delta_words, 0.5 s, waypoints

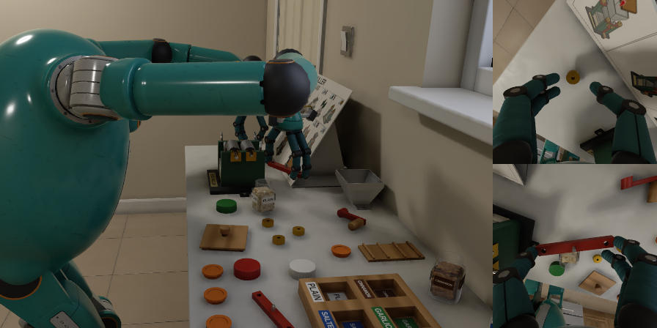R 96 354 1058, 0 100 0, 54 0 -84, 105, tips 0 -65 145, 12 63 146, -12 50 147. L 22 413 1517, 0 100 0, 79 0 -62, 45, tips 0 32 145, 12 -31 147, -12 -30 147. Base. Camera 1284, 1 32 95, 100 -2 0

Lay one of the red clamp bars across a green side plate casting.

R left 64 up 57 away 126 ccw 31 close 21t500523502i500476502m500490499 Lt500500500i500500500m500500500 B500500500
